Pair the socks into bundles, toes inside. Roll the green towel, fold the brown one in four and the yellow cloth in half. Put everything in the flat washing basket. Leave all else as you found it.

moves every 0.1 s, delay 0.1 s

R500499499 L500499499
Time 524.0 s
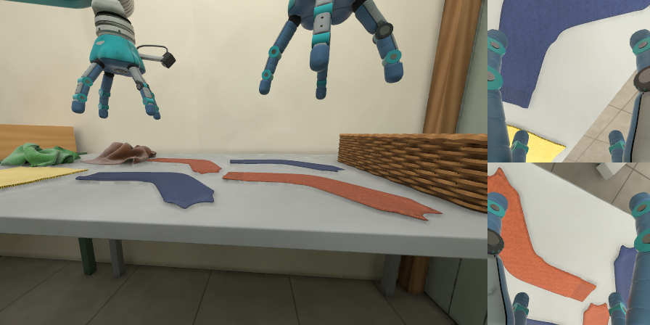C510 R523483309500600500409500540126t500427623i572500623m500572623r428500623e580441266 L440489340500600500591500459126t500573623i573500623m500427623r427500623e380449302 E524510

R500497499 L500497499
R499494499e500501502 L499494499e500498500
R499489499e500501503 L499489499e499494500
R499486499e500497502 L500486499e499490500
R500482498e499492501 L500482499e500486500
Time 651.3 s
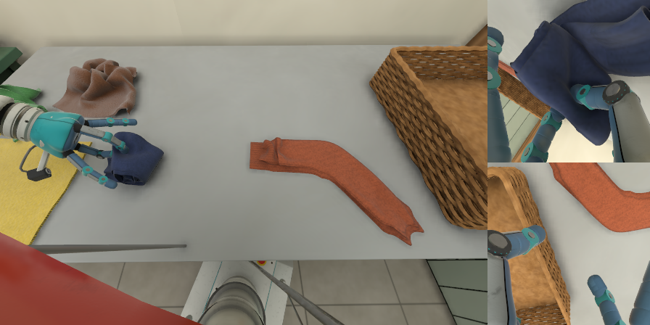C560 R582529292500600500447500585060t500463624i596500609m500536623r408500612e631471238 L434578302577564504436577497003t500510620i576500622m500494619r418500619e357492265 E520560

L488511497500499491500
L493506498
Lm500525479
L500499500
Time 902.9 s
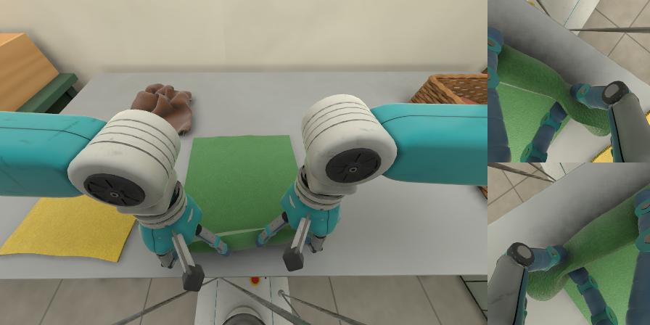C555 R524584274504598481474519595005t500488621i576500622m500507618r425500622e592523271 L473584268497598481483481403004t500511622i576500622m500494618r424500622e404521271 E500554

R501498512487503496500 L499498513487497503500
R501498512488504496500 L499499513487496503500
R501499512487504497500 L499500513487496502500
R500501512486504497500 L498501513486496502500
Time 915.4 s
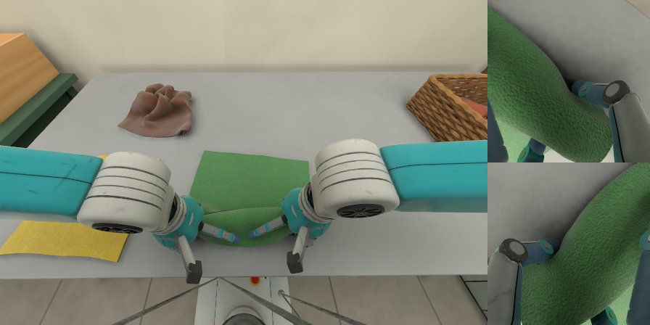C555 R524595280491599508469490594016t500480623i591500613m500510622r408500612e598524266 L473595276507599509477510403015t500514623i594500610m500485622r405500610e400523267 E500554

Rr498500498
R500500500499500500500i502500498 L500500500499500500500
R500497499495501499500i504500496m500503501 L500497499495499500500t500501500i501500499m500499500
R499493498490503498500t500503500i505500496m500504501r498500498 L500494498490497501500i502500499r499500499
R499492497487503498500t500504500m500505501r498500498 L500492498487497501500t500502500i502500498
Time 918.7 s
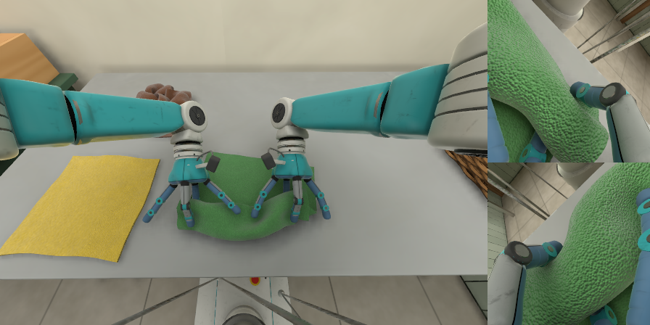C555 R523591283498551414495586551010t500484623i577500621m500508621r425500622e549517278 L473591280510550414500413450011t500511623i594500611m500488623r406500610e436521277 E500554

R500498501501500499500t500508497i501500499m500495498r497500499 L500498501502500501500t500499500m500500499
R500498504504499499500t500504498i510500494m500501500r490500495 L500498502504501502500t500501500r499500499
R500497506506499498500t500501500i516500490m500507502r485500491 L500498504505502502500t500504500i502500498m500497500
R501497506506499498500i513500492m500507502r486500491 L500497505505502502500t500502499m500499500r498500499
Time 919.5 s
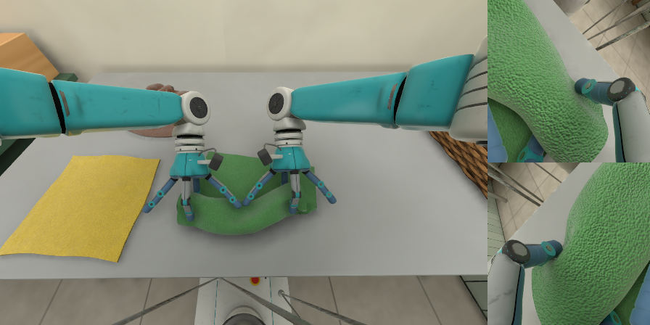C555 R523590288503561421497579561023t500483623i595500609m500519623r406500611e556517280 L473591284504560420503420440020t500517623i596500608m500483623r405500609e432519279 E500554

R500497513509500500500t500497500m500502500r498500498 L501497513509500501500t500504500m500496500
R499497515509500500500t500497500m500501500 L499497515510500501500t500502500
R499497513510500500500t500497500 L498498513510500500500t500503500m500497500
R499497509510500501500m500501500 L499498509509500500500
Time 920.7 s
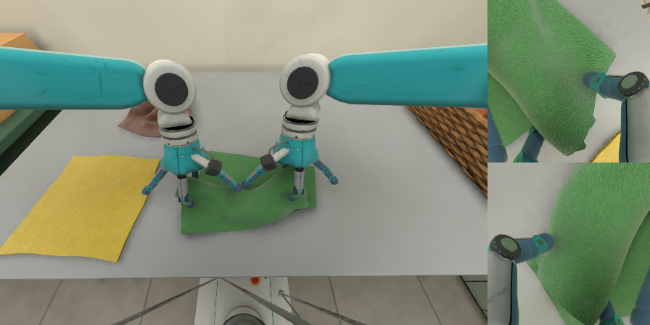C555 R523584296501595470495530595041t500473624i596500608m500527623r404500608e586514282 L472584291501595469505469405041t500527623i596500608m500473623r405500610e408513281 E500554

R500489496516500501500t500497500m500503500 L500489497516500500500t500503500m500497500
R500490496516500501500t500499500m500501500 L500491496516500501500
R500492495513499500500t500496500m500505500 L500492495513501501500t500504500m500496500
R500493494508498500500t500499500m500501500 L500492494508503500500t500502500m500498500
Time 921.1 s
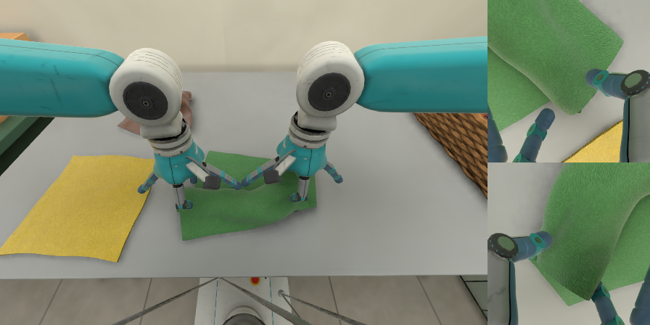C555 R523581295500599490495510599045t500471623i596500608m500529624r404500608e591513281 L473581291500599489505489401046t500530623i596500608m500471623r405500610e404511280 E500554

R501493492505497501500t500495500m500505500 L500494492505504500500t500504500m500495500e496496501
R501493490505497501500t500499500m500501500 L500494490505503500500t500502500m500498500
R502495487505497500500t500494500m500506500 L500494487505503500500t500505500m500494500
R502495485505496500500t500499500m500501500 L499495485505504500500t500502500m500498500
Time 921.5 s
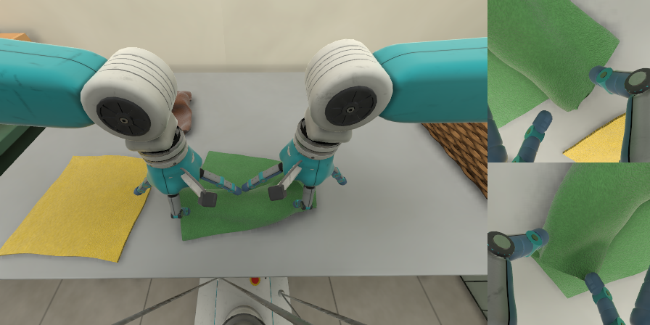C555 R523578291499600500490500600053t500467623i596500608m500533624r404500608e595513280 L472579287500600498499498400055t500534623i596500608m500466623r405500610e402511280 E500554

R502495484505496500500t500494500m500507500 L499495484505504500500t500506500m500494500
R502496484504496500500 L499496484504503500500t500504500
R502497488503498500500 L499497488503502500500
hold
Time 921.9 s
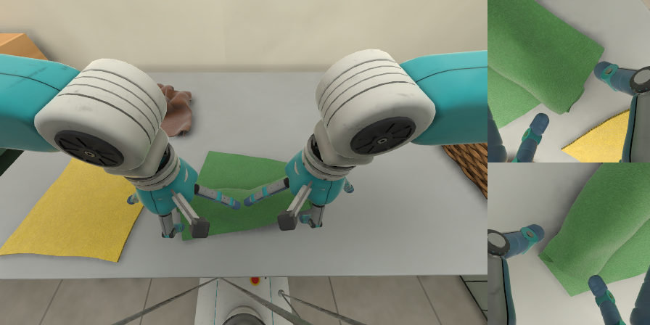C555 R524577285499600505485495599063t500462623i596500608m500538624r404500608e597514279 L472578281500600504495504400064t500539623i596500608m500462623r405500610e401511279 E500554

R500499499
hold
hold
R502498507 L502498509
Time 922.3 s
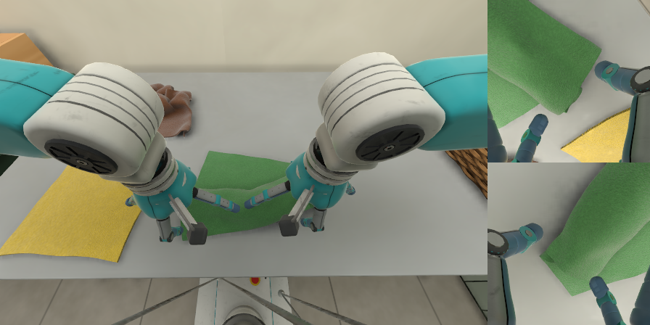C555 R524577285499600506486494599065t500461623i596500608m500540624r404500608e597514278 L472577281500600505495505400066t500539623i596500608m500461623r405500610e400512278 E500554

R506497517 L503499523
R509496524 L503499532
R508497524e505488507 L504499533
R508498523 L504499531
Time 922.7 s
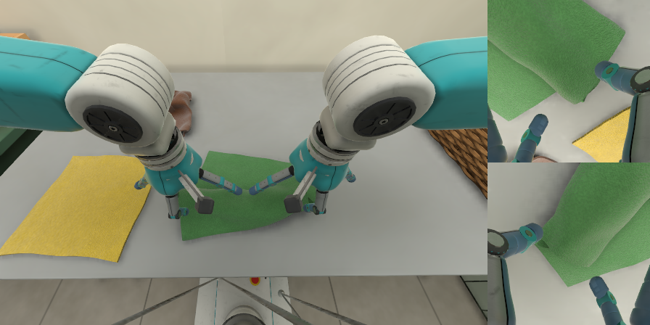C555 R527576292499600506486494599065t500461623i596500608m500540624r404500608e598512279 L473577291500600505495505400066t500539623i596500608m500461623r405500610e402510281 E500554

R508498522t500502500m500498500 L505499531t500499500m500502500
R507500521499501500500t500503499m500496499 L506500531500505500500t500498500m500504500r499500499
R507502521499503500500t500510498i497500502m500486497r502500502 L506502530499511500500t500499500m500501500
R507505520498505500500t500505500i501500500m500495500r500500501 L507506530498514500500t500495500m500504500e518491512
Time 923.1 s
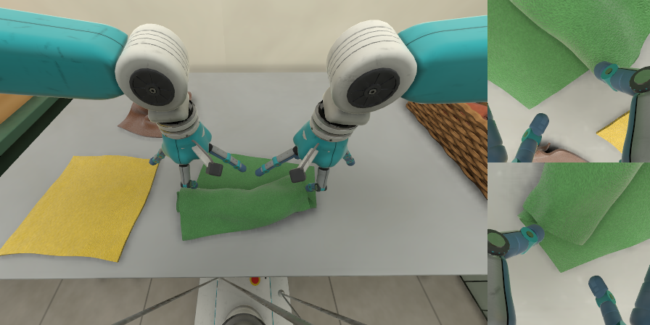C555 R530577302499600505487495599060t500463623i596500609m500537623r404500608e599508282 L475578305500600504489504401062t500538623i596500608m500463623r405500610e406507284 E500554

R506507519498506500500t500505501m500495501 L508509529498514501500t500494499i499500501m500508498r499500499
R506510518498506500500t500509501m500492501 L509510529498514501500t500499500i500500501m500501500r498500498
R506513517498505500500t500506498i498500502m500490497r501500501 L509512528498515501500t500498500m500502500
R504509511499503500500t500502500i500500501m500499500r499500499 L506509519499511500500t500491498i498500502m500513497r499500499
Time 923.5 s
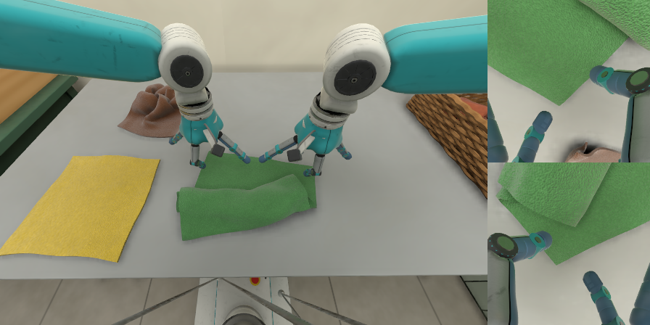C555 R533582311499600501496499600038t500474623i596500608m500526623r405500610e597508282 L479584319500600500466500406055t500535623i596500608m500466623r406500610e418505289 E500554

R502503504t500502500m500498500 L503503507t500496500i499500500m500503500r498500498
Rt500511497i499500501m500487496r501500500 Lt500494499m500510498r499500499
Rt500503500i500500499m500497500r499500499 Lt500502502i502500498m500496502r497500497
Rt500506498i499500500m500490497r499500499 Lt500502501i502500498
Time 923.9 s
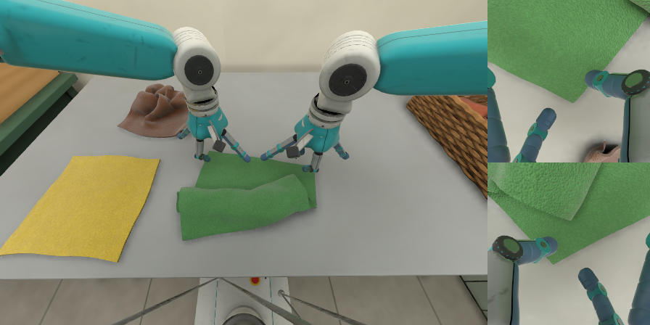C555 R534583313500600501497499600026t500480621i595500610m500519621r407500611e597509282 L480585321500600500462500408040t500528622i593500611m500474622r406500611e421505290 E500554

Rt500497502i501500499m500505503r496500497 Li502500498
R501501499t500495501m500507502 L499501499r498500498
R504508498i502500498 L499506498i502500498
R507514497499499500500t500494501i503500497m500507501r499500499 L499510497i502500498m500499500
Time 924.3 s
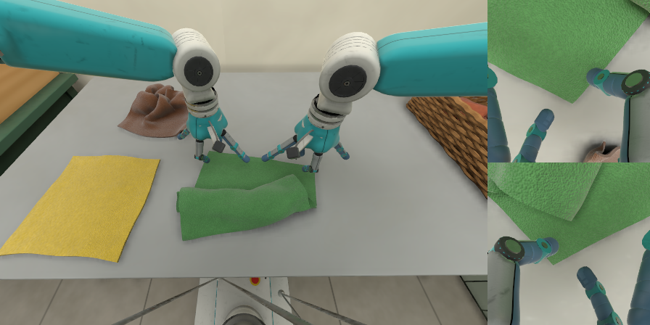C555 R534584313500600501497499600032t500477623i593500611m500522623r404500609e597509282 L480585321500600500462500407047t500531623i592500612m500470623r407500611e420505289 E500554

R507515497t500496500i503500497m500505500 L499511497i502500498r498500498
R505513497499498500500t500494500m500506500 L498511498500500501500i502500498
R504511497 L498510498
R503509497500499500500 L500508498r498500498
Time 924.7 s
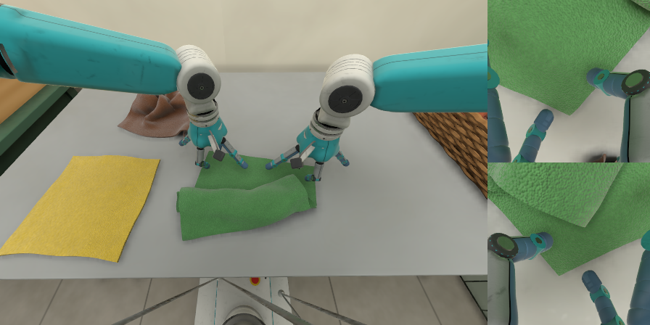C555 R537591312500600500495500600046t500470623i593500612m500530623r404500609e597512280 L479591320499600500462500407048t500531623i590500614m500469623r408500612e422508288 E500554

R502508499 L500506498i504500497
R500507499 L500505499r496500496
R500506499 L499505500
R500504499 L500505499i503500497
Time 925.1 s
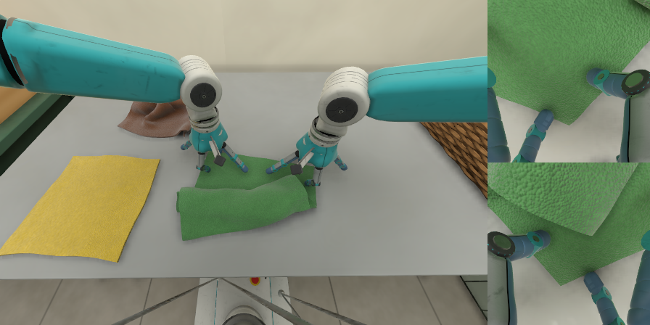C555 R537595311500600500494500600049t500469623i593500612m500531623r404500609e596513279 L479594320499600500462500407048t500531623i593500612m500469623r408500612e423509287 E500554

R500502499 L500503499i503500497
R500502499 L500502499i503500497
L500502499t500501500
hold
Rm500499500 Lt500499500m500501500
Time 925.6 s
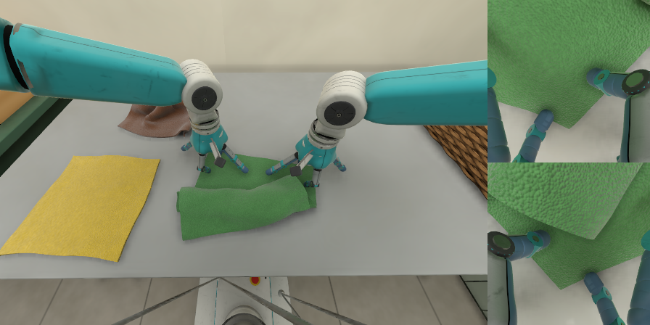C555 R537595312500600500494500600049t500469623i593500612m500531623r404500609e596514279 L479595320499600500462500407048t500531623i593500611m500470623r408500612e424510287 E500554

Rt500506499i502500498m500490498r502500502 Lt500495499i502500498m500508498r497500497
Rt500512496i499500500m500482494r505500504 Lt500490497i499500500m500515495r499500500
Rt500515495i497500502m500479492 Lt500488496i497500503m500518494r502500502
Ri496500503m500486495r505500504 Lt500492498i496500503m500512496r504500503
Rt500503500i497500502m500497500r505500504 Lt500497500i496500503m500503500r505500504
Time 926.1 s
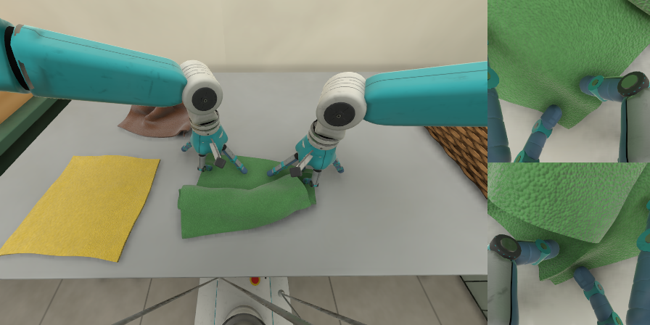C555 R537596311500600500494500600015t500483618i587500616m500512616r409500613e596514279 L479596320499600500462500407021t500520619i589500615m500485618r409500613e424510286 E500554

Rt500499502i501500500m500503503 Lm500498502
Rt500496503i504500497m500507504r501500500 Lt500503502i502500499m500494503r499500499
Rt500493504i505500496m500511505r495500496 Lt500506503i505500496m500491504r496500496
R500499500t500491503i509500493m500513504r492500493 Lt500507503i504500497m500489504r493500494
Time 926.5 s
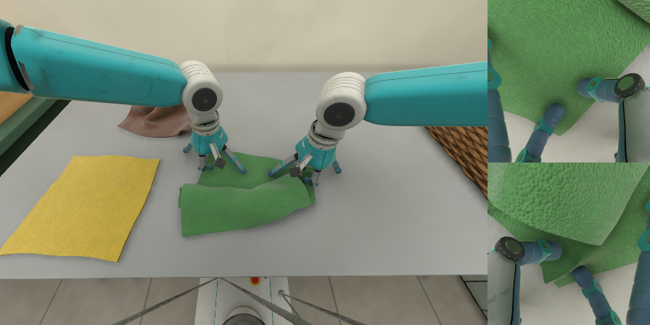C555 R537596311499600500494500600022t500481621i588500615m500516620r411500614e596514279 L479596320499600500462500407024t500520620i588500615m500482620r412500616e424510286 E500554

Rt500491503m500512504r493500494 Lt500508503i504500497m500490503
Rt500492502i506500495m500510503 Lt500508503m500490503
Rt500494502m500508502 Lt500508503i503500497m500489503
Rt500495502m500507502 Lt500508503i503500497m500489503r495500496
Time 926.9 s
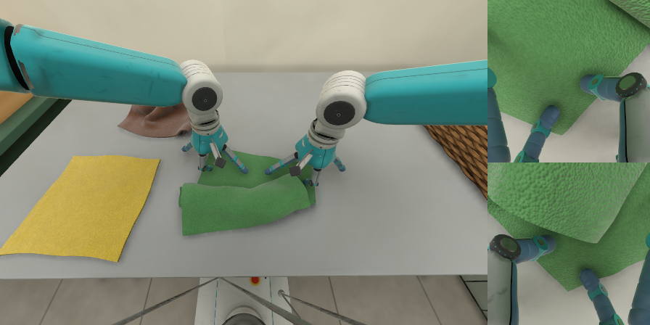C555 R537595312499600500494500600036t500475623i595500610m500524622r405500609e596514279 L479596320499600500462500407032t500523622i592500613m500477622r409500613e424510287 E500554

Rt500499501m500502501 Lt500503501i504500496m500497501
Rt500504499m500494499r501500501 Lt500497499i504500497m500505499r497500497
Rt500508497i498500502m500488496r503500502 Lt500493498i501500499m500511497r502500501
Rt500509497i495500504m500487495r505500504 Li497500502r505500504
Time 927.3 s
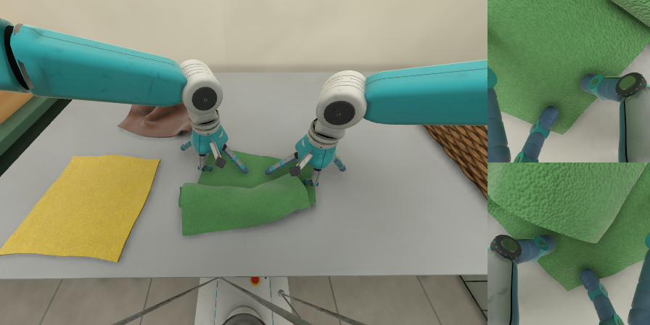C555 R537595312499600500494500600029t500478622i595500610m500521622r405500609e596514279 L479596320499600500462500407028t500521621i593500612m500480621r407500611e424510287 E500554

Rt500510496i493500505m500486494r505500504 Lt500492497i495500504m500511495r505500504
Rt500507498i494500505r505500504 L500500499t500493498i495500504m500510496r505500504
Rt500508497i494500504m500490496r505500504 Lt500493497i494500504m500510496r506500504
Rt500505499i494500504m500494499r506500504 Lt500495499i496500502m500506498r506500504
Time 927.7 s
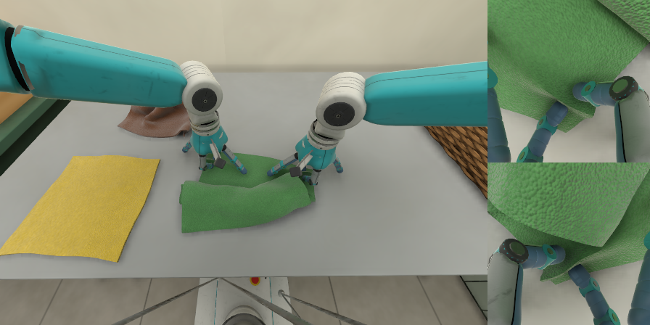C555 R537596311500600500494500600006t500488618i587500616m500507616r411500614e596514279 L479596320499600500462500407008t500512619i587500616m500492617r412500615e424510286 E500554

Rt500506498m500493497r506500504 Lt500494498i498500501m500508497r506500504
Rt500505499i495500503m500494498r506500503 Lt500495499i496500502m500505498r506500503
Rt500506498m500493498r506500503 Lt500492497i494500503m500509496r505500503
Ri497500502m500494499r505500503 Li494500503m500508497r504500502
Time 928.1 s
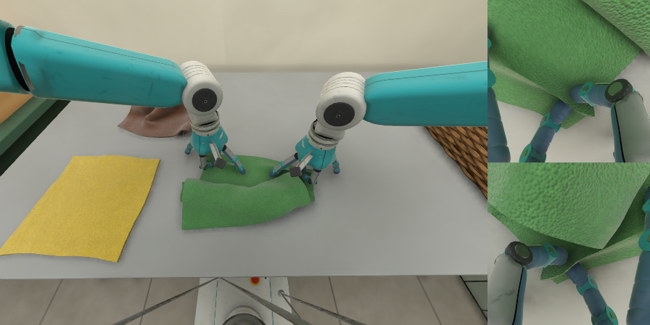C555 R537596311500600500494500600003t500489620i582500619m500506617r418500618e596514279 L479596320499600500462500407003t500510619i583500618m500494617r420500620e424510286 E500554

Rt500507497m500493497 Lt500491496i494500503m500510495r504500502
Rt500507497m500493497r503500502 Li494500503m500510496r503500501
R500500499t500510495i500500499m500489494r504500502 Lt500487493m500514491
Rt500514492i501500499m500484489 L500500500500500500500t500486492m500516490r502500501
Rt500517489i500500499m500479484 Lt500483489m500521485
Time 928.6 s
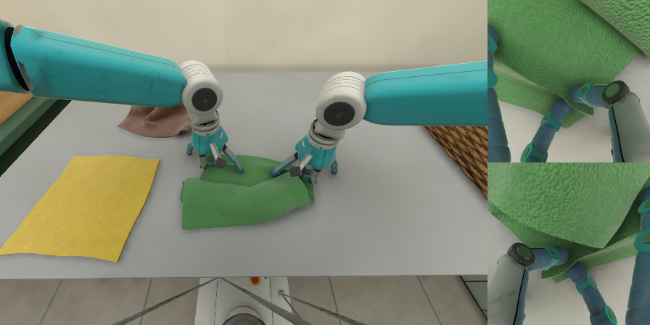C555 R537596312499600500494500600002t500490621i580500620m500505618r423500621e596514279 L479596320500600500462500407001t500509620i579500620m500495618r423500621e424510286 E500554

Rt500519487i497500502m500477481 Lt500481487m500523482
Ri496500502 L499501499m500524481
Ri496500502
Ri498500501
Ri498500501m500476481
Ri498500501
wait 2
R500492500501499500500 L499492499501499500500
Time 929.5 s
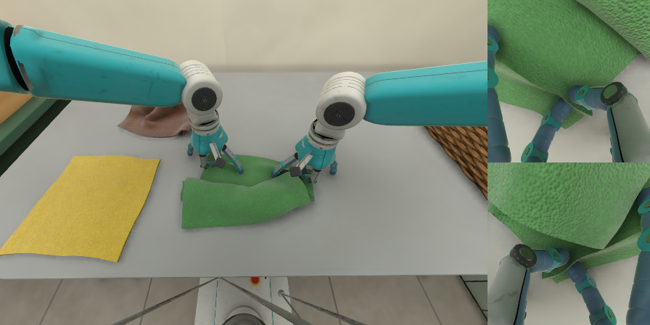C555 R537596311499600500494500600000t500491620i578500621m500505618r424500621e596514279 L479596320500600500462500407001t500509621i578500620m500495619r425500622e424510286 E500554

R500483499503499500500 L499483498502498499500
R500476499503499500500t500519487e510489505 L500477497503498499500t500481486
R500475499503499500500i499500500e509488506 L500475496503498499500e486488506
R499474499503499500500 L500474498503498499500
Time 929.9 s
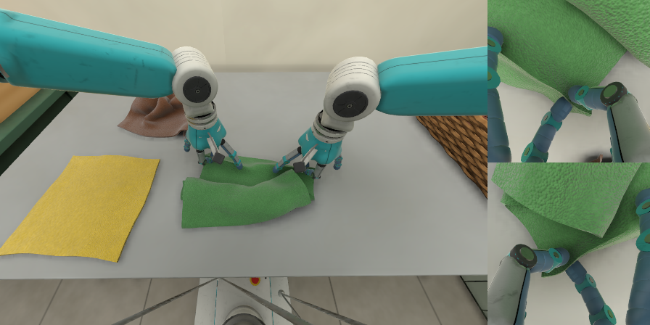C555 R537587311499600504493496600000t500491621i576500622m500505619r424500621e600510280 L479587319501600504465504406001t500509621i576500622m500495619r425500622e418506288 E500554

R499473499504500500500i499500500 L499473499504497499500
R499471499506499500500t500519486 L499471498506497498500
R499469500508498501500 L499469498508498497500m500524480
R499468500509498501500 L499468498509499497500
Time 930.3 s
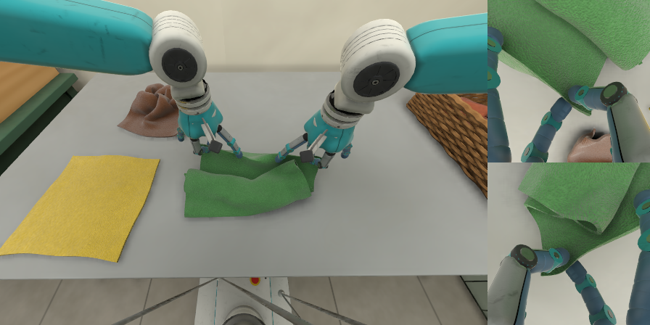C555 R537575311498599513491487599000t500491621i575500622m500505619r424500621e604505281 L479575319504599512468513406000t500509621i576500622m500495619r425500622e411502290 E500554

R498467501510499501500 L498467498509498497500
R498465502510499501500m500476480 L497465498509498497500
R498464502510498501500e507484505 L497464498509498497500
R497463502509498501500 L498463498509498497500
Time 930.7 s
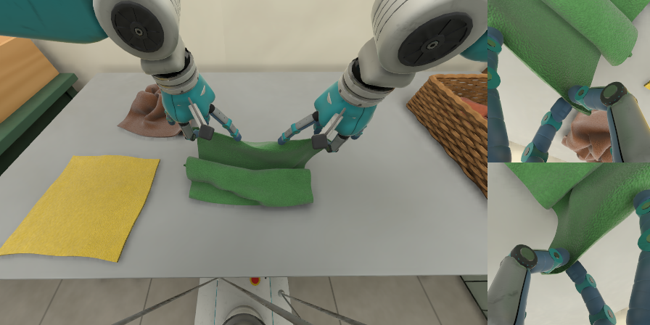C555 R536561313496596527489472596000t500492621i575500622m500505619r424500621e608499282 L478561318508596526472527408000t500509621i576500622m500495619r425500622e404496290 E500554

R497463503509498501500 L497462499509498497500e488483503
R498462503510498501500 L497462499509499498500
R498462504510498501500 L497463499510499498500
R497461506510499501500 L497462500510498497500
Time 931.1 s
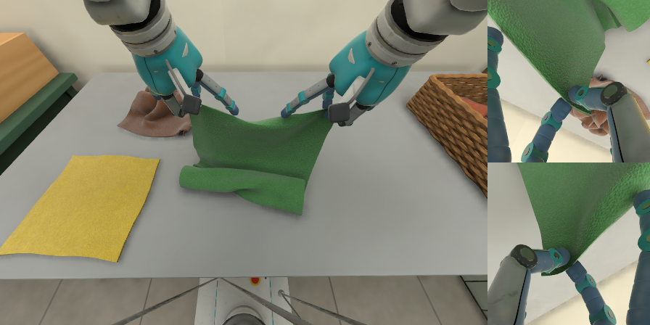C555 R535544315494591541487459590000t500492620i575500622m500505619r424500621e610493284 L477545318510591540475541412000t500509621i576500622m500495619r425500622e399489291 E500554

R496460509510499501500 L496460503510497497500
R496459512510499501500 L496458508510497498500
R496457516511499502500e500478508 L496457512510497498500e495478504
R497457519511499502500 L496457516511497498500e495476504
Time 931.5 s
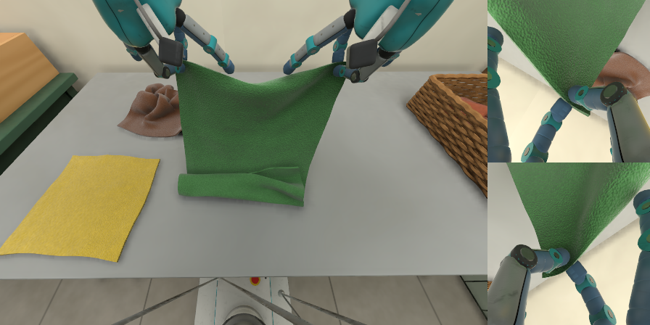C555 R533527320491584554487445583000t500492620i575500622m500505619r424500621e610485287 L475527322512584553481554418000t500509620i576500622m500495619r425500622e396482292 E500554

R496457521511499502500 L496457518511498498500
R496458523511499501500 L495458520510497498500
R496461525510499501500 L495461521510497498500
R496464525510499502500 L496464522511497498500
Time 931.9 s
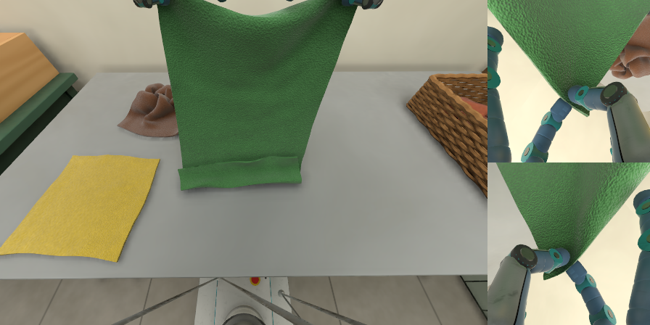C555 R531509331488574566487433573000t500492620i575500622m500505619r424500621e610477290 L473509331512574566486567427000t500509620i576500622m500495619r425500622e394473293 E500554

R496467525510499502500 L496467522511498498500
R497470525508499501500 L496471521507498498500
R497473525e495484505 L496472522504499499500
R497475527502499501500 L497474524502499500500
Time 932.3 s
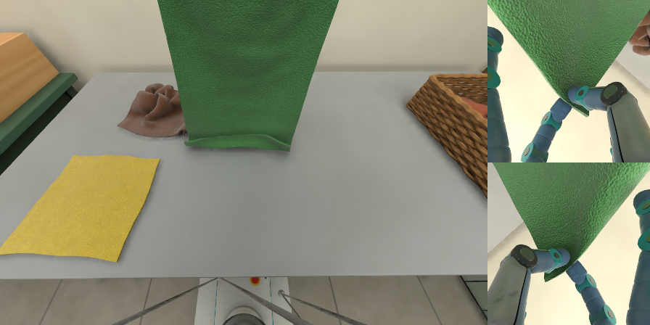C555 R530496342486566573488425565000t500492620i575500622m500505619r424500621e608471292 L471497341511566574489575435000t500509620i576500622m500495619r425500622e393468293 E500554

R497476528502499501500 L497475526502499500500
R498477529503499500500 L497478527502499500500e503487502
R497478530 L497478528502499499500e503487503
R497480531502499501500 L496480530502499499500
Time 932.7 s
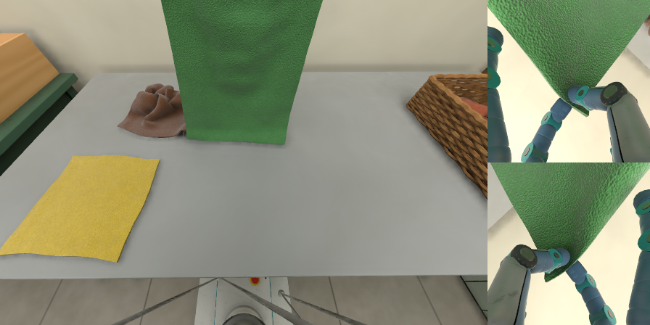C555 R528488354485564575487423563000t500492620i575500622m500505619r424500621e606467293 L470488352510565576490576436000t500509620i576500622m500495619r425500622e395464293 E500554

R498482532502499501500 L497482531502499500500
R498484534502499500500 L498484532502499500500
R498486532502499500500 L498486531502500500500
R498491519 L498492519502500500500
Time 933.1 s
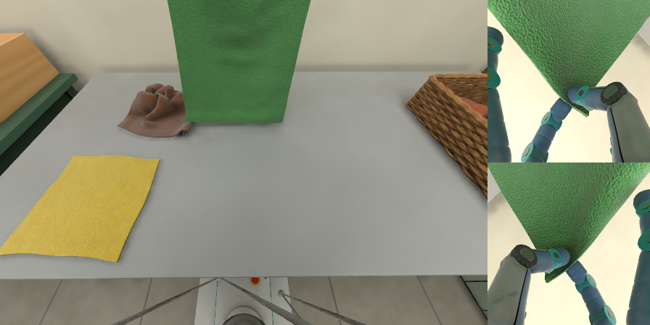C555 R527481370483562576487422561000t500492620i575500622m500505619r424500621e599463297 L469481368510563577492578438000t500509620i576500622m500495619r425500622e399460296 E500554

hold
L500498498
R501498498
hold
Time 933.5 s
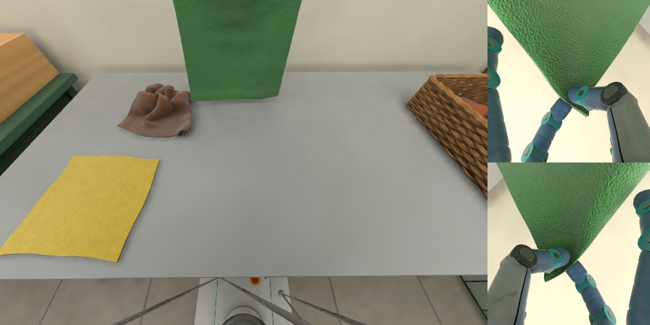C555 R527480372483562577487421560000t500492620i575500622m500505619r424500621e598463297 L468480370510562578492579439000t500509620i576500622m500495619r425500622e400460296 E500554

hold
L500498499
R500498498
hold
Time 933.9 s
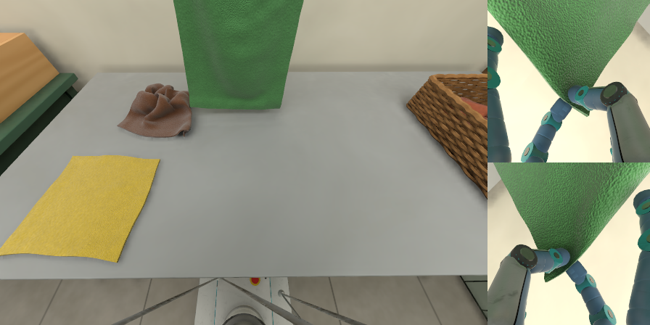C555 R527480372483562577487421560000t500492620i575500622m500505619r424500621e598463297 L468480370510562578492579439000t500509620i576500622m500495619r425500622e400460296 E500554

hold
hold
hold
R500499498 L500499498
